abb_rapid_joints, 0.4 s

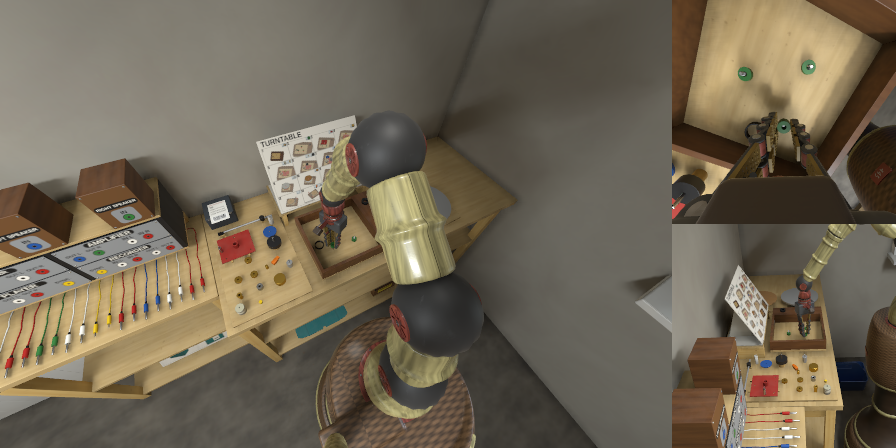R joints 5 13 36 100 0 31 56, 526 -43 69, -1 0 -100, -88 -48 0, 20. Torso joints 277. Base. Camera 45 161 899, 54 -24 -80, -41 -91 0
MoveAbsJ [5.2,12.8,36.3,99.8,0.4,31.3,55.7], vmax, fine, tool0;
g_MoveTo 19.9;
Set_torso [276.6];
Set_base [0.0,0.0,0.0];

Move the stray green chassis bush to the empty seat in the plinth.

MoveAbsJ [5.2,13.9,36.9,99.3,0.4,30.0,55.6], vmax, fine, tool0;
g_MoveTo 0.4;
